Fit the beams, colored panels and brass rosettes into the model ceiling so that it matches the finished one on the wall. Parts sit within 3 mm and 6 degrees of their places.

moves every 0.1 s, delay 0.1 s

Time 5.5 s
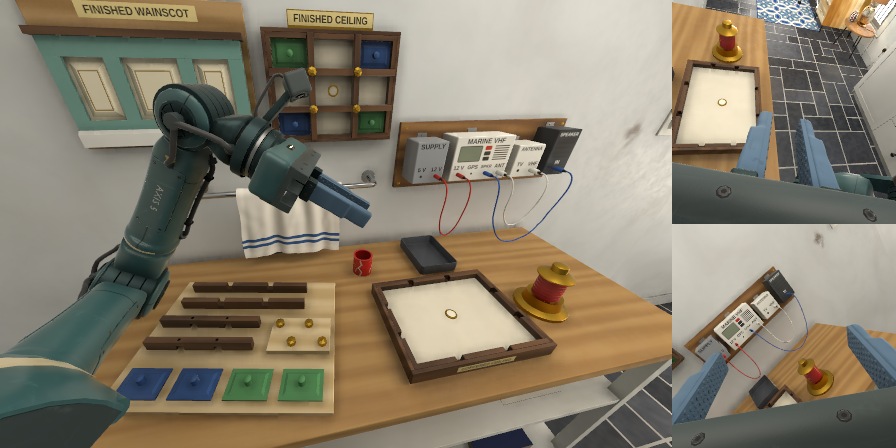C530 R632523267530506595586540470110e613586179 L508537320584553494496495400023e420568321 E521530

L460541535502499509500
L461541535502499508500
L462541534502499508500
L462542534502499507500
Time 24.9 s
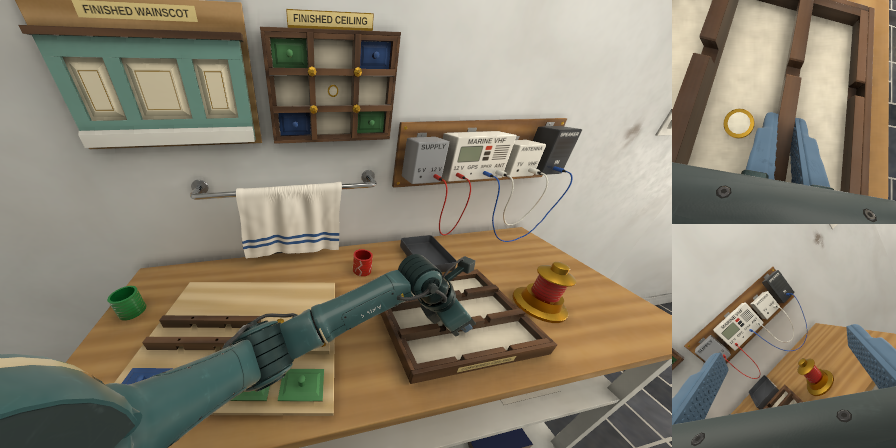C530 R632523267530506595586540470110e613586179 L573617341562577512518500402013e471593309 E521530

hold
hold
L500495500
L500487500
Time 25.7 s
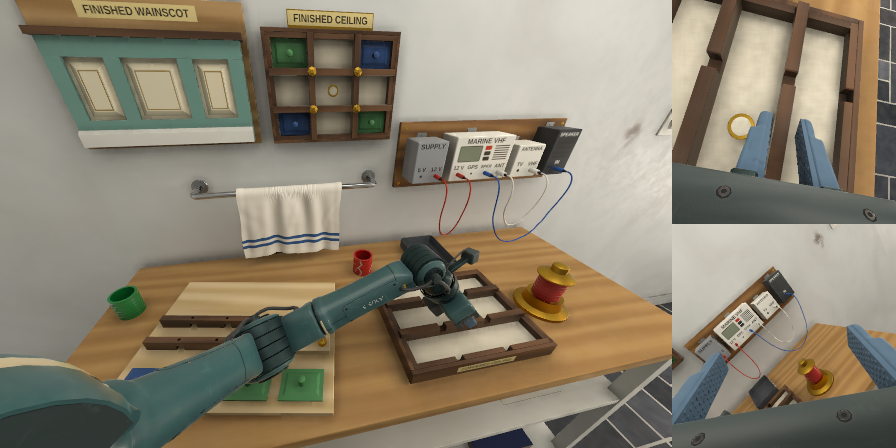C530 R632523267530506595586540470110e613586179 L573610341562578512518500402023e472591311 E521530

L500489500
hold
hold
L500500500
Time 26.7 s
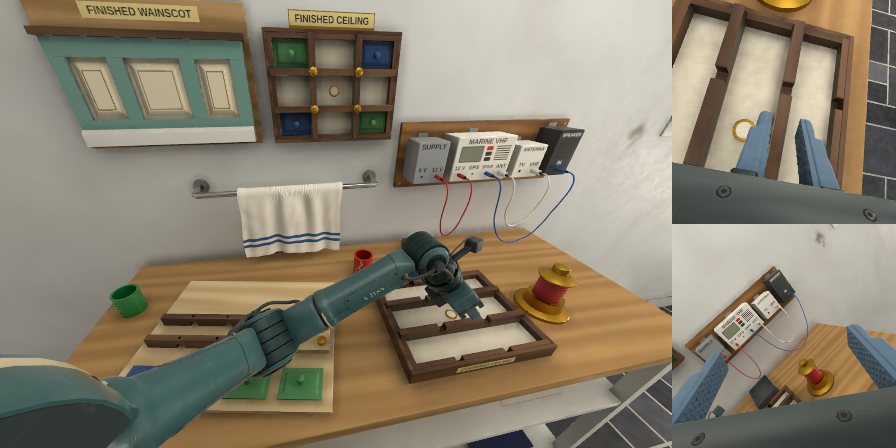C530 R632523267530506595586540470110e612586179 L573605341562578512518500402023e473589312 E521530

B502483515
B503479517
B504476520
B504473523
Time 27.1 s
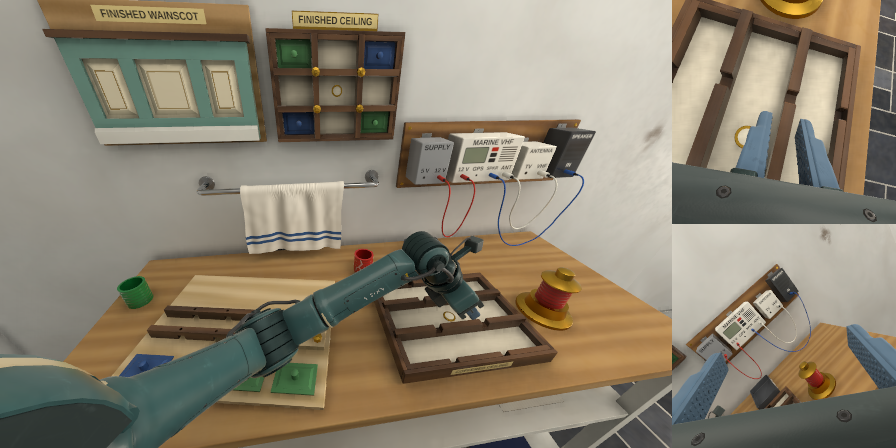C530 R632523267530506595586540470110e612586179 L573605341562578512518500402023e472589312 E521530

B504470525
B505468526
B505467528
B505465530
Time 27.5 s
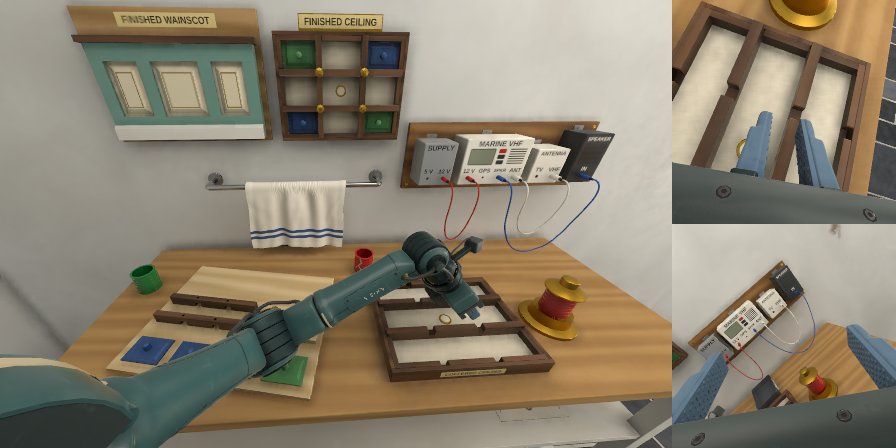C530 R632523267530506595586540470110e611586179 L573605341562578512518500402023e472589312 E521530

B506463531
B506462532
B506462532
B506461533
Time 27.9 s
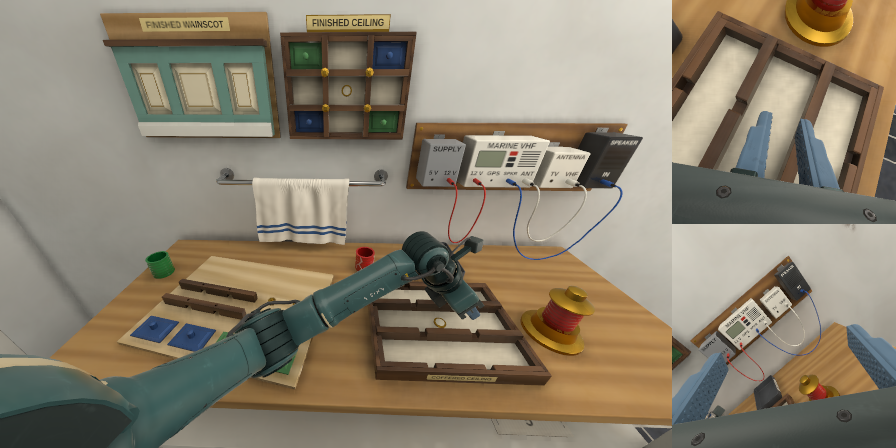C530 R632523267530506595586540470110e610586178 L573605341562578512518500402023e472589312 E521530

B506461533
B506462533
B506463532
B506464530
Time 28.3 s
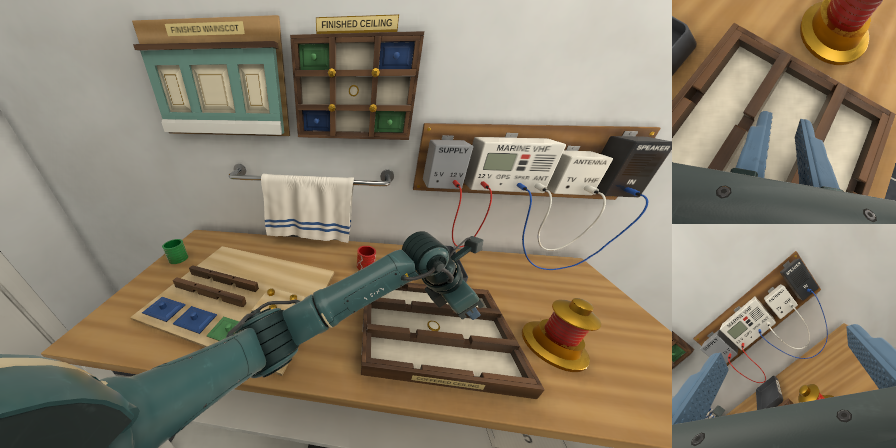C530 R632523267530506595586540470110e611586179 L573605341562578512518500402023e472589312 E521530

B506465529
B505466528
B505468527
B504471525
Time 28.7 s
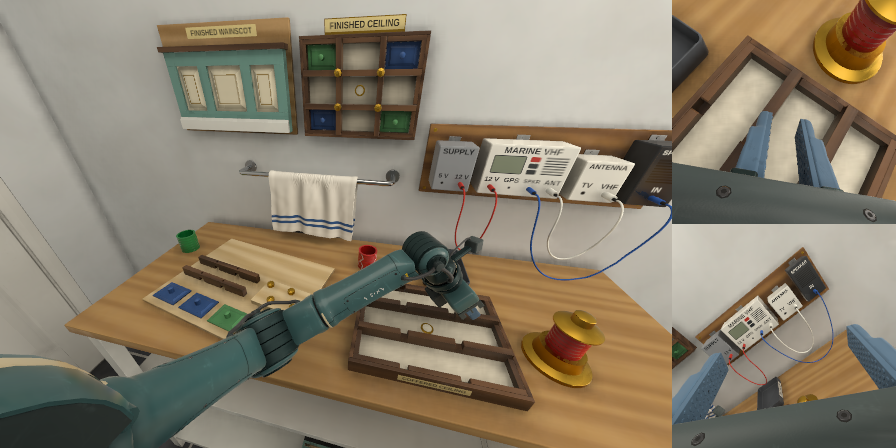C530 R632523267530506595586540470110e611586179 L573605341562578512518500402023e472589312 E521530

B504474522
B503477520
B503479517
B503482514
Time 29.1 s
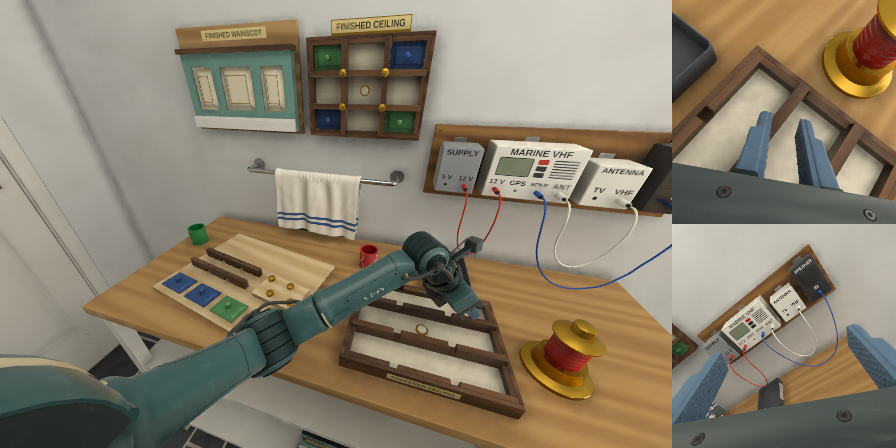C530 R632523267530506595586540470110e612586179 L573605341562578512518500402023e472589312 E521530

B502486512
B501490509
B501494506
hold
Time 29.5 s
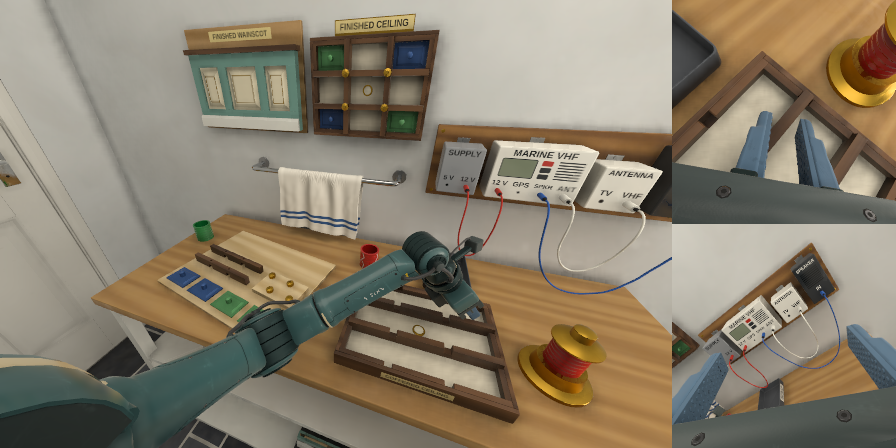C530 R632523267530506595586540470110e613586179 L573605341562578512518500402023e473589312 E521530

hold
hold
hold
hold
L489500505500495500500
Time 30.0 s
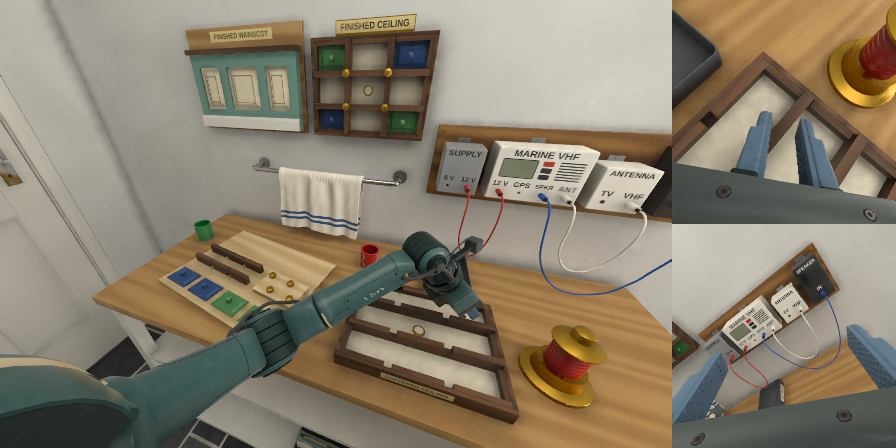C530 R632523267530506595586540470110e613586179 L573605341562578512518500402023e473589312 E521530

L477499512500489500500
L464499519500483500500
L455499523500479500500
L446500527500475500500e466513497
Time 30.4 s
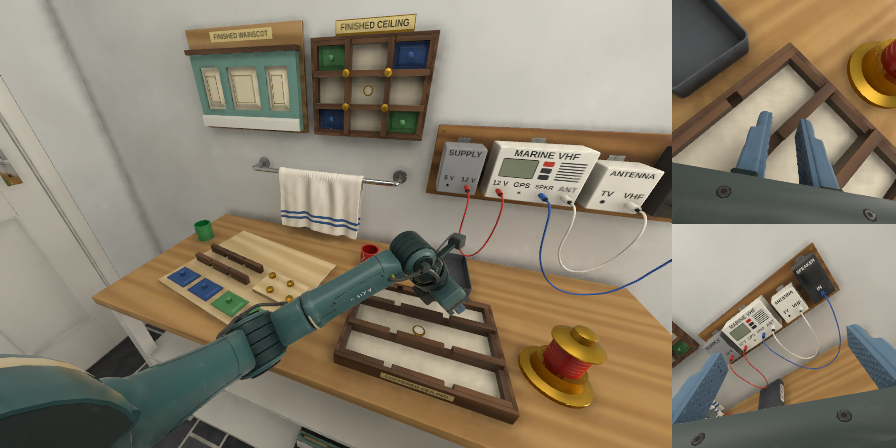C530 R632523267530506595586540470110e613586179 L564605346559578521533500406023e466592312 E521530

L440500529500473500500e465512495
L438499529500472500500e466509495
L437499530500471500500e467504497
L437500530500471500500e464496502
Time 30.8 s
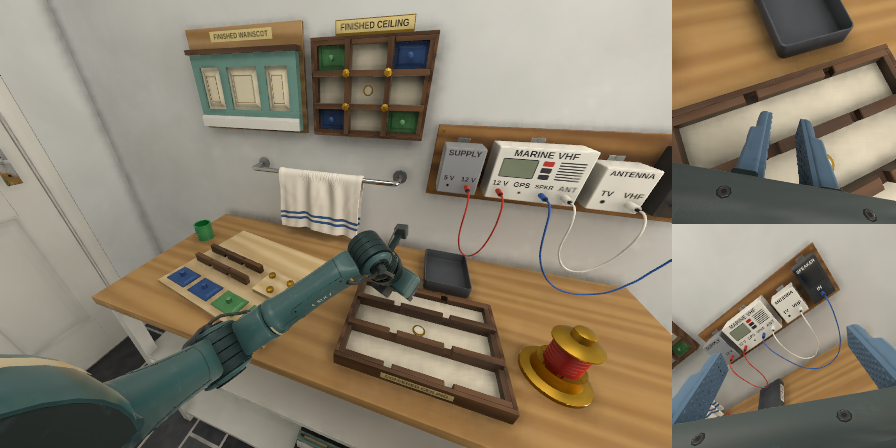C530 R632523267530506595586540470110e613586179 L539604358548577542566500425023e451596310 E521530

L436500529500471500500e461488506
L437500528500471501500e461483507
L436499528500471501500e465481506
L437499528500472500500e467479505
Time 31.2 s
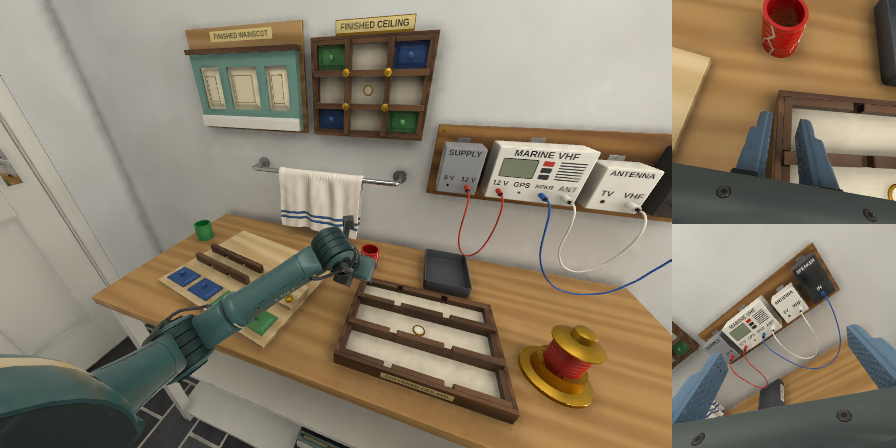C530 R632523267530506595586540470110e613586179 L511604370525577559592500460023e434592312 E521530

L436500527500472500500e468477505
L436500526500471500500e473478504
L436500525500471500500e477478503
L437500525500471500500e481478503
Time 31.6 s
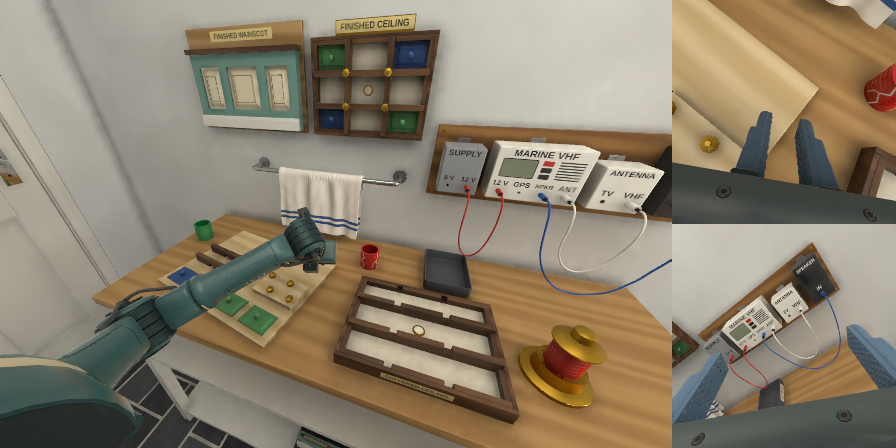C530 R632523267530506595586540470110e613586179 L483604382498577564600500502023e421583314 E521530

L436500525500471500500e485479503
L437501524500472500500e488479504
L437501523500472501500e492481505
L437501523500472501500e496482506
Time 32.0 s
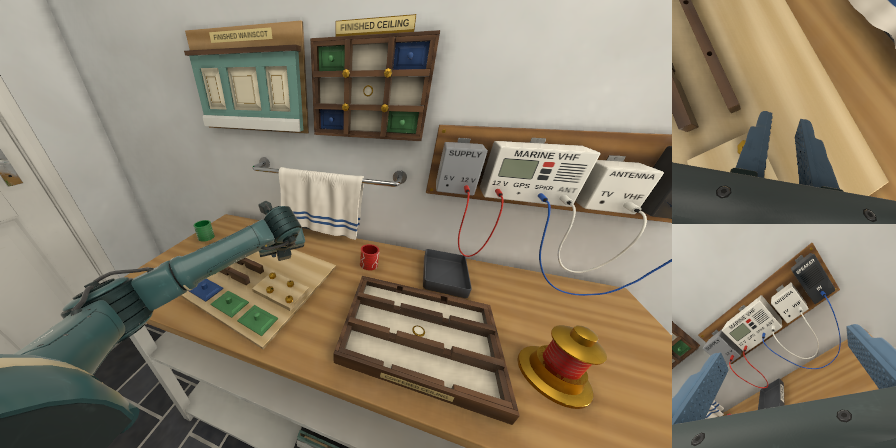C530 R632523267530506595586540470110e613586179 L456604392472577558590500544023e413574315 E521530

L439501522500472500500e502486507
L445502520500475500500e505486508
L454504517500479500500e509489509
L466504513500484501500e509490507
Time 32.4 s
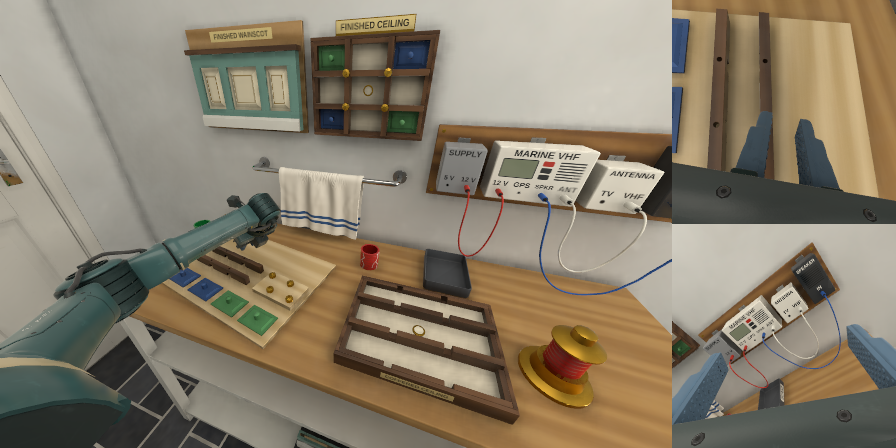C530 R632523267530506595586540470110e613586179 L429604402451577541565500576023e413567318 E521530

L477505508500489501500e507492505
L489503504e504495504
L497501502500499500500
hold
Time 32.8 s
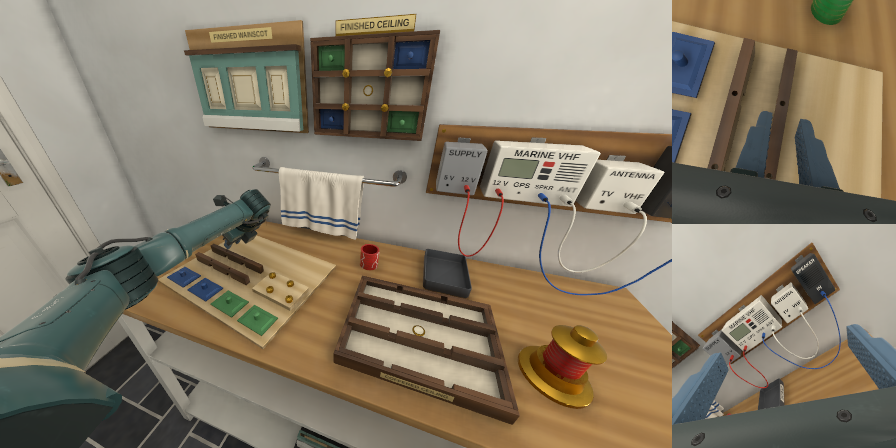C530 R632523267530506595586540470110e613586179 L418606405444576532550500587023e416564320 E521530

hold
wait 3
L501500500
hold
hold
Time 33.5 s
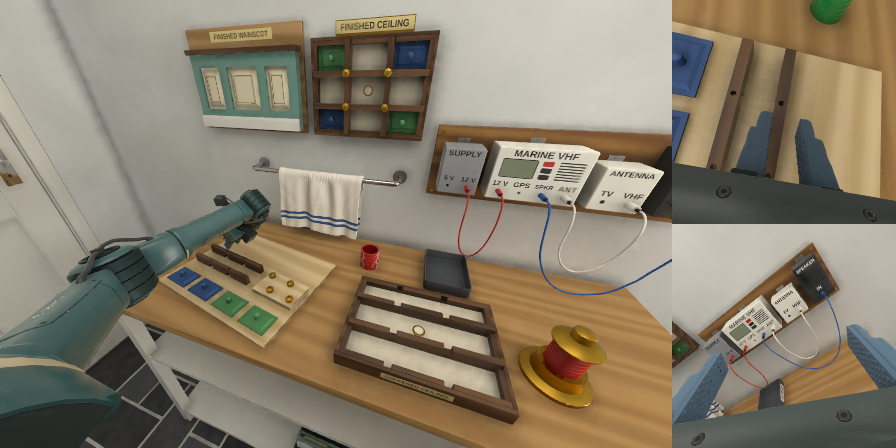C530 R632523267530506595586540470110e613586179 L418606406444576532550500587023e417564321 E521530

hold
L500509498
L501518496
L501522497
L501520499
